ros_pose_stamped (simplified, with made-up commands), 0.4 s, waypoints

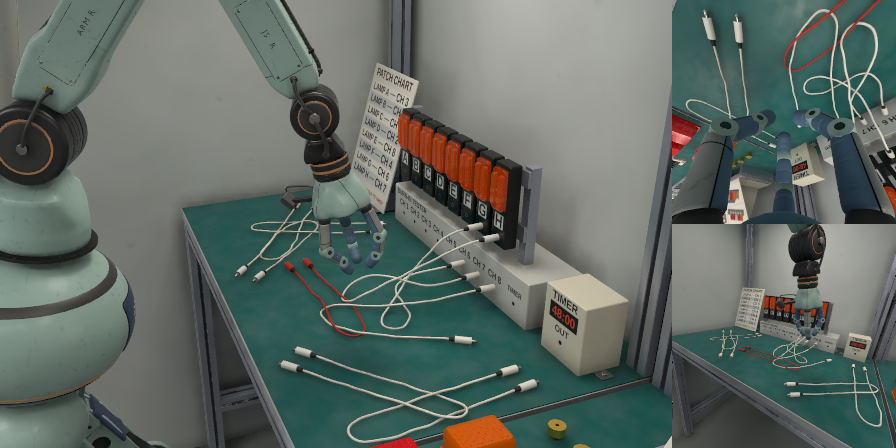R 421 -149 157, 22 -10 -97, 93 31 18, 23, tips 0 -20 147, 17 10 147, -17 10 147. Base. Camera 23 -1136 681, 32 86 -40, 94 -35 -2
pose: {position: {x: 0.4211, y: -0.1492, z: 0.1573}, orientation: {x: 0.587, y: 0.800, z: 0.025, w: 0.121}}
gripper: {position: 0.0235}
thumb: {thumb_x: 0.0000, thumb_y: -0.0197, thumb_z: 0.1469}
index: {index_x: 0.0167, index_y: 0.0099, index_z: 0.1467}
middle: {middle_x: -0.0174, middle_y: 0.0100, middle_z: 0.1466}
base: {forward: 0.0000, left: 0.0000, turn_left: 0.000}

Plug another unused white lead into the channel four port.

pose: {position: {x: 0.3659, y: -0.1598, z: 0.1172}, orientation: {x: 0.836, y: 0.549, z: 0.011, w: 0.003}}
gripper: {position: 0.0240}
thumb: {thumb_x: 0.0000, thumb_y: -0.0200, thumb_z: 0.1470}
index: {index_x: 0.0170, index_y: 0.0102, index_z: 0.1469}
middle: {middle_x: -0.0172, middle_y: 0.0101, middle_z: 0.1468}
base: {forward: -0.0001, left: 0.0000, turn_left: 0.000}
